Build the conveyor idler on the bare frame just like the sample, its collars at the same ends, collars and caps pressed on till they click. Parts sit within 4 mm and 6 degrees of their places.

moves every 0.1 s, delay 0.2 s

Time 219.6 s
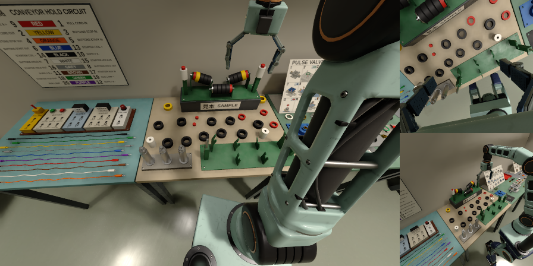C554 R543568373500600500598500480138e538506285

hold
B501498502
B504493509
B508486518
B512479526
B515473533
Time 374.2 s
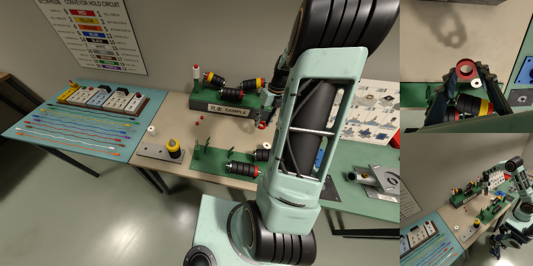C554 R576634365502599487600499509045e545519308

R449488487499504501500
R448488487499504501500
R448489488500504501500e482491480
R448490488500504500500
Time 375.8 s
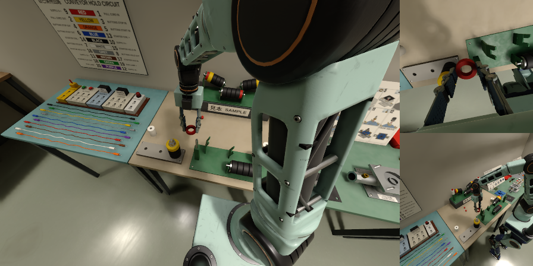C554 R485618344498599486599500484045e519507283

R470498496500502500500
R484499497500501501500
hold
hold
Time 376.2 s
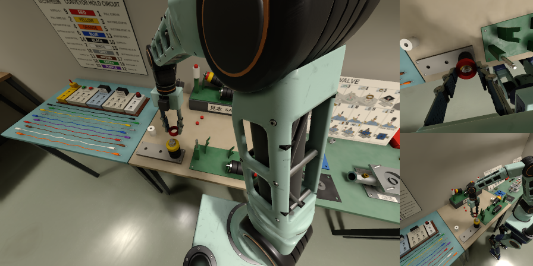C554 R469617341498599486598499480045e513509284

hold
hold
R498501490
R496504481
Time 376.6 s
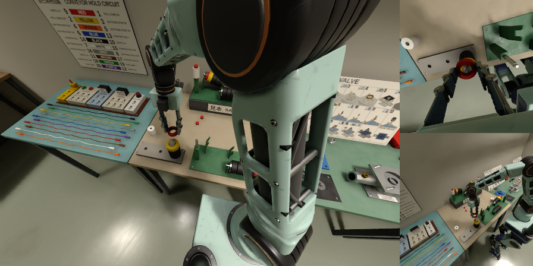C554 R468617341497599486598500480045e513509284

R495510480
R496515486
R498515493
R500512498
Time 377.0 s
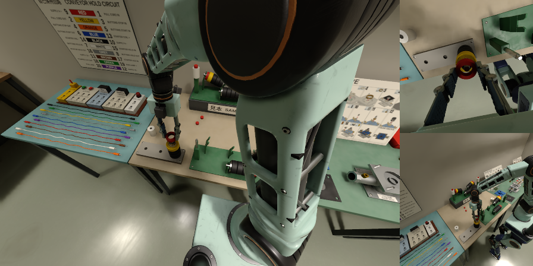C554 R467620334497599487598500480045e513508281

R500510500
R500510500
R500512500
R500513500
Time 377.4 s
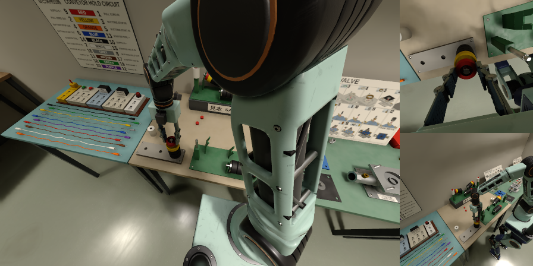C554 R467625333497599486598500480045e512509282

R500512500e493503502
R500514500
R499515499
hold
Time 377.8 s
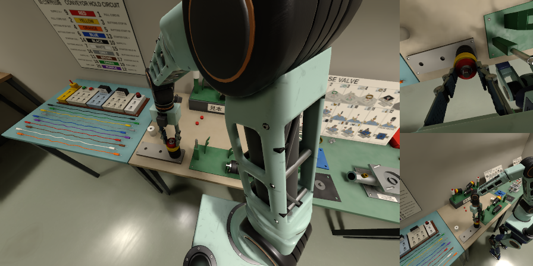C554 R466628334497599486598500480045e510510284

R500510500
R500504500
R500499500
R500495500
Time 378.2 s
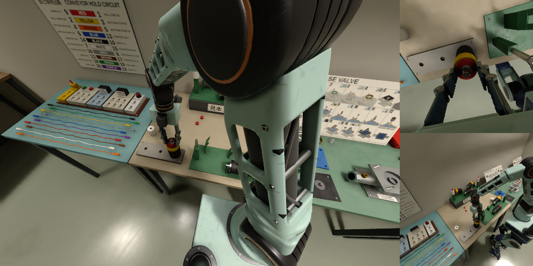C554 R466628333497599487598500480045e510510283

R500494500
hold
hold
hold
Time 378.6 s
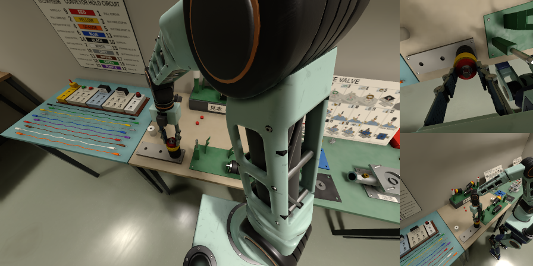C554 R467627333497599486598500480045e511509282

R500499500
R500502500500500500539
hold
hold
hold
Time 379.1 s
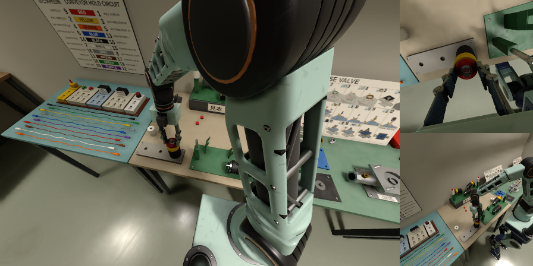C554 R467628333497599486598500480051e511509282

hold
hold
R500501500
R501503502496501501500
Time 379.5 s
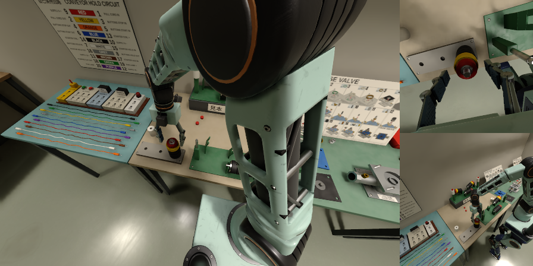C554 R467627333497599486598500480084e511509282

R502505505492503502500
R503509507489504503500
R503512506486504504500
R503515504485504504500
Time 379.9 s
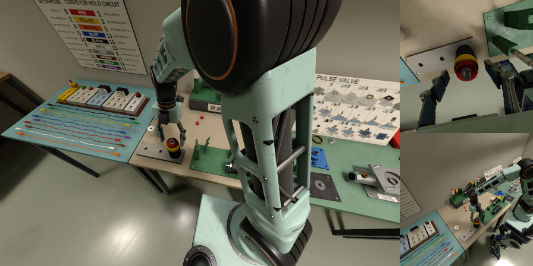C554 R467629334495598479597500477084e510511286

R502516504485504505500
R501516502485505505500
R501516501484505505500
R501516500485505505500
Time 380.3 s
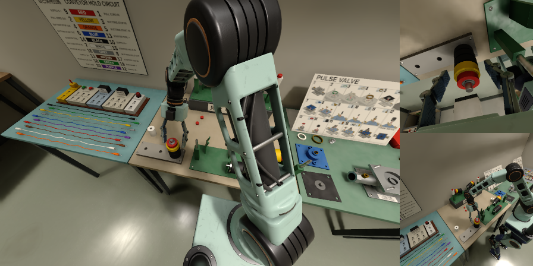C554 R468635336487590458596500471084e508519300

R500516499486505506500
R498515496486504506500
R498514494486504506500
R497509493489504505500
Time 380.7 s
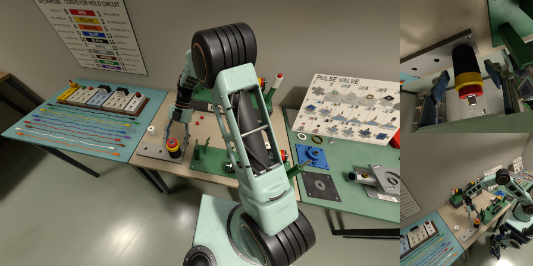C554 R468642336477576440593500464084e509531314

R497504494492503504500
R498501496
hold
R500500499500500500500
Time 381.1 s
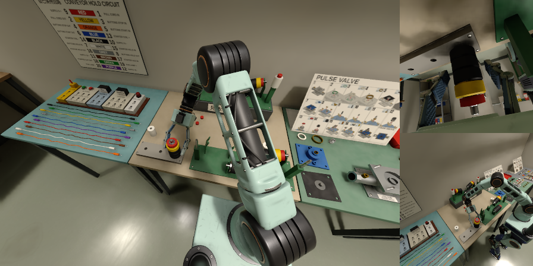C554 R467646334469565430592500460084e511540322

hold
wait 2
R500501501
R500501501500500500460
R500501501500500500460
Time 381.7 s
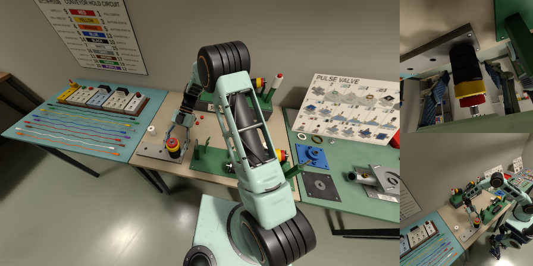C554 R467646333469564430592500460084e511540322

R500501500500500500460
R500500500500500500460
R500500500500500500460
R500500500500500500490
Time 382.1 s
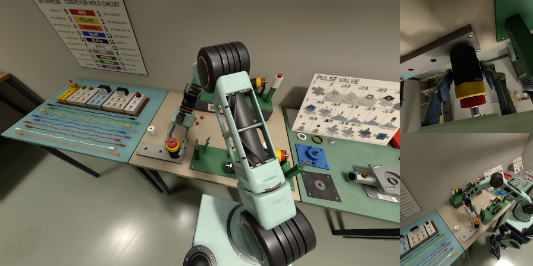C554 R467646334469564430592500460059e511540323

R500498500500500500490
R500490500500500500490
R500479500500501500500
R500471500502503499500
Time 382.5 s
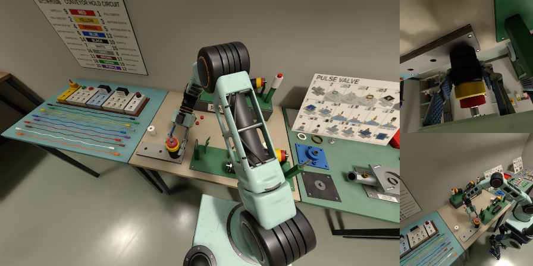C554 R467646334469564430592500460058e511540323

R502466501505507497500
R504464502508510496500
R507464503509512495500
R510464505510514493500
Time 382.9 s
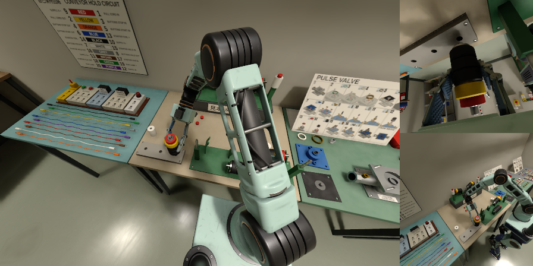C555 R467635334467568435589500455058e513531316

R513464506510514492500
R517467506509513492500
R521469508508513492500
R524472509508513492500
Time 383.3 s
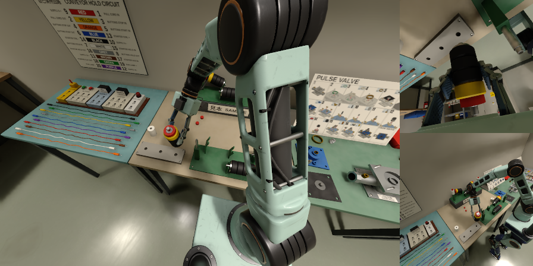C554 R471621336463580454578500438058e519515299

R526474509508514491500
R529477509507514490500
R531481509507513490500
R532485510506513490500
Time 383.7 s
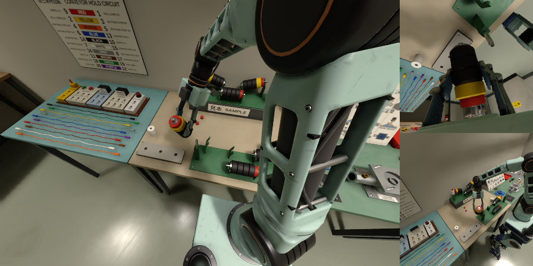C554 R481609339466590472563500423058e525506283

R534488509506514489500
R535492508505514489500
R535495507505513489500
R536500506504513488500
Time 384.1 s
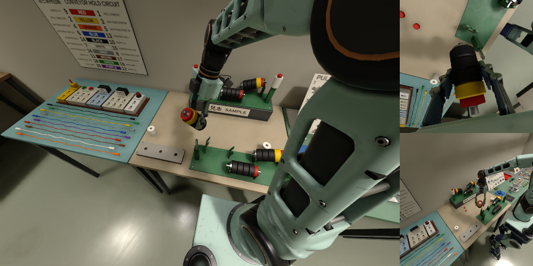C554 R496603343477597488545500411058e530502272

R536504504503514488500
R535509502503514488500
R532513499503513488500
R529518496502513487500
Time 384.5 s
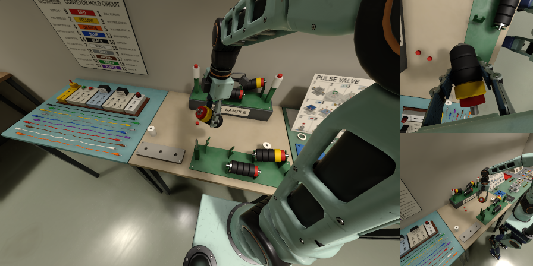C554 R511603346493600497526499403058e533501268

R525522494501513487500
R520526491500514487500
R515528487499514488500
R510528485499513488500
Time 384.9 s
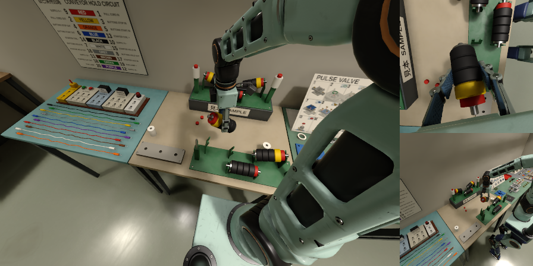C554 R524612345512599500505500400058e532501269

R505527484499513488500e479507516
R501523485499509492500
R499518487499505496500
R500509492
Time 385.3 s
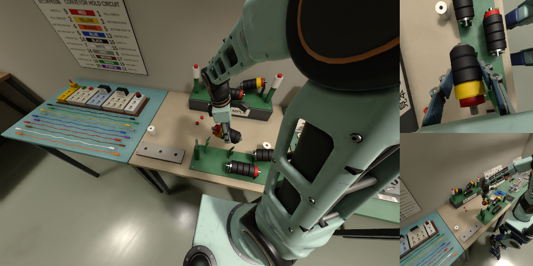C554 R529625339530595495484499401058e525504276

hold
R499497500500500500500
hold
hold
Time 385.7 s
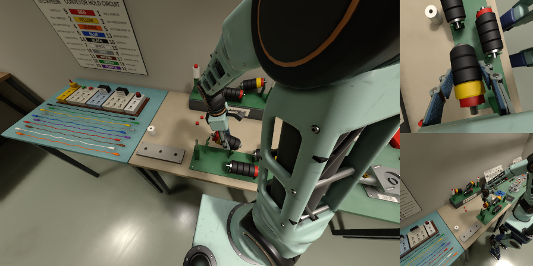C554 R529631336533594493480499402058e522505278

R496508500
R492517500
R491519500500500499500
R493515501
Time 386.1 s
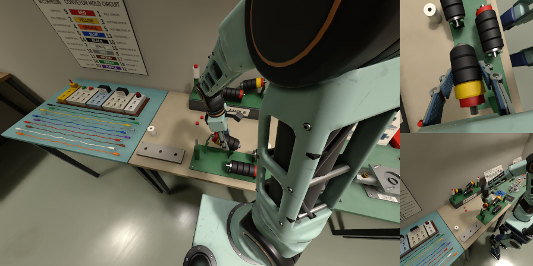C554 R528634336533594493480499402058e521506279

R495512501
R495510501
R495508500
R496507500
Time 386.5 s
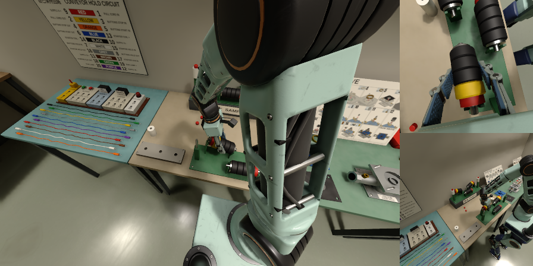C554 R525641336534594493480500402058e516509284

R498503500
hold
hold
hold
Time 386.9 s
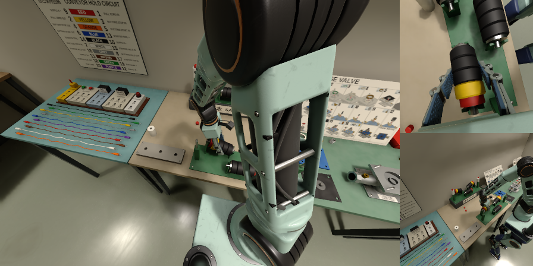C554 R524644336533594493480500402058e514510287

hold
R500500500500500500518
hold
R500500500
hold
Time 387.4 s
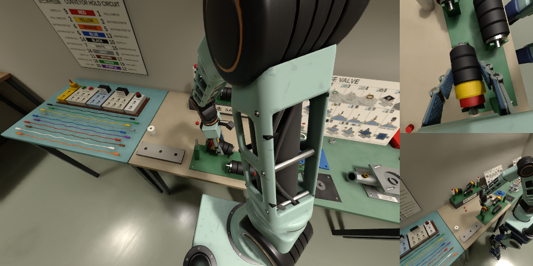C554 R524644337533594493480500402063e514510287

hold
hold
R498493500
R493482501
R488469503
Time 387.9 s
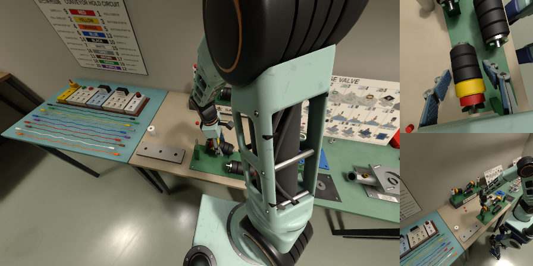C554 R524644337533594493480500402076e513510287

R482459505
R477455506
R473455508
R468459510500499501500
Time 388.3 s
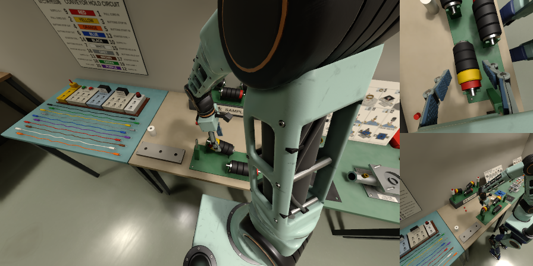C554 R519632338533594493480500402076e517507281

R463463512501497504500
R459471513501496506500
R455478515501495507500
R450486518501495508500
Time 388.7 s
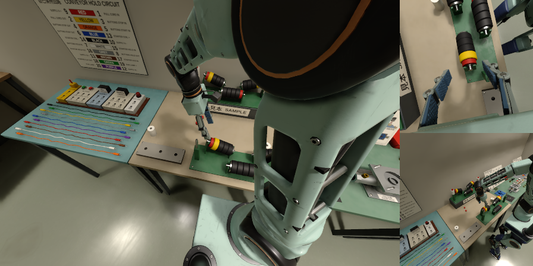C554 R505613342531595495482500402076e519505276

R450495519501495508500
R451504519501495508500
R452512519501495508500
R452517519501495509478
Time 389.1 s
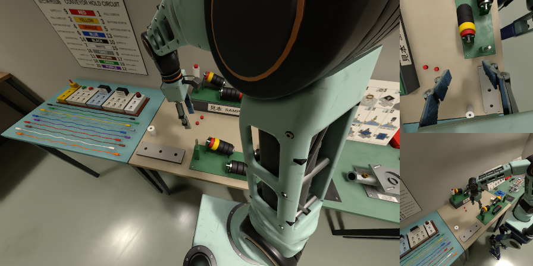C554 R484606349520598498490500401076e513508280

R454522519501495509500
R456526518500495509500
R457529518500495509500
R458532518501495509500
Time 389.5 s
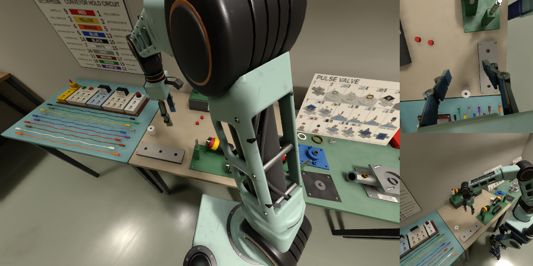C554 R463613357509600499497500400076e505515289

R461534517501495508500
R462536516501495508500
R464537516500496509500
R469535513500496508500
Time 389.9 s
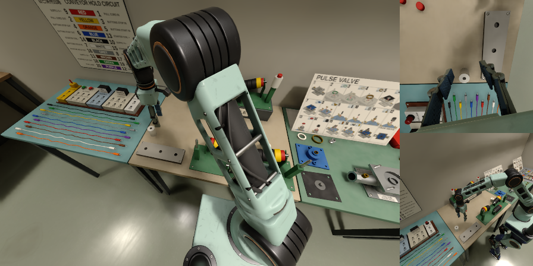C554 R445626364497600499505499400057e497525299

R478529510501497506500
R488519506
R496508503
R499502501500500501500
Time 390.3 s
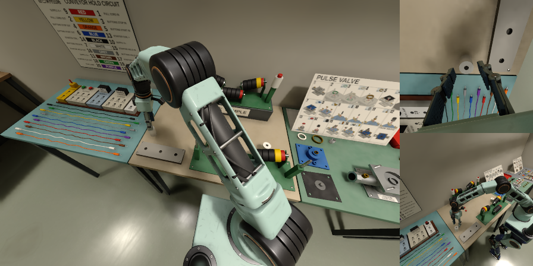C554 R431641369487599498511499401054e491536308

hold
hold
R499508498
R498516497
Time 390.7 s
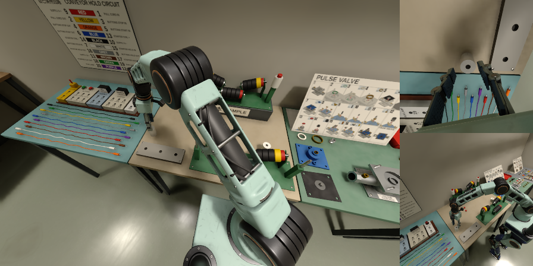C554 R430643370486599498511500401054e491538309

R497522497
R497523498
R497518499
R498512500
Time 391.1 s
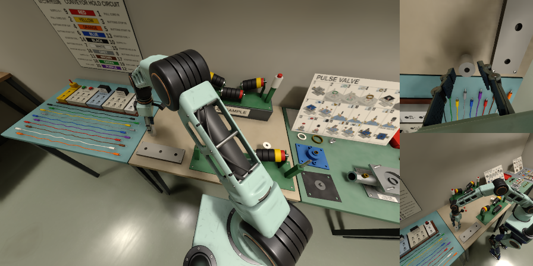C554 R429649369486599498511500401054e489540310

R499506500
hold
hold
R500499500500500500460
